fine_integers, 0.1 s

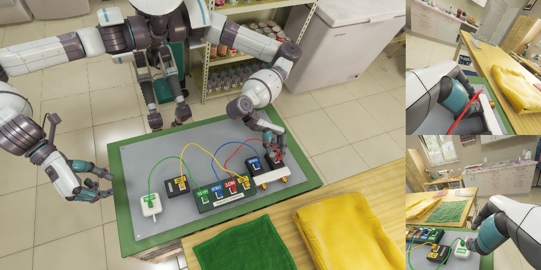R 787 -340 206, 12 66 -74, 99 -12 6, 13, tips 22 34 154, 23 82 155, 9 54 93. L 840 277 64, 81 -8 -58, -7 -100 4, 0, tips 21 -43 153, 24 -71 155, 9 -56 79. Base. Camera 1080 -190 840, -48 24 -85, 37 93 5
78686,-33952,20630,-19094,-17332,-7941,1336,2174,3405,15375,2347,8174,15524,852,5388,9265,84037,27652,6400,27368,-703,13993,27,2150,-4291,15273,2427,-7132,15452,906,-5585,7910,0,0,0

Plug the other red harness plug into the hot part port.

78793,-33924,20552,-19096,-17326,-7923,1314,2154,3413,15377,2342,8156,15523,846,5394,9283,84114,27566,4760,27603,-739,13647,23,2460,-6921,14281,2911,-4518,14365,904,-5584,7891,7,-5,-1
